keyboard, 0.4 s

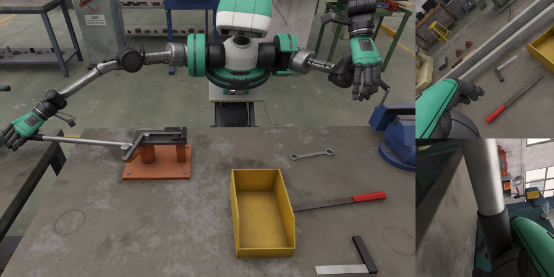R -722 658 757, -69 71 -17, -6 -28 -96, 20, tips 15 30 124, 21 65 125, 4 65 125, -12 65 122, -27 68 109. L 422 381 709, 0 100 -1, -2 1 100, 96, tips 15 12 123, 21 -106 124, 4 -106 125, -13 -107 122, -28 -104 102. Camera 707, 0 64 77, 100 0 0

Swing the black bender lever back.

R> x15
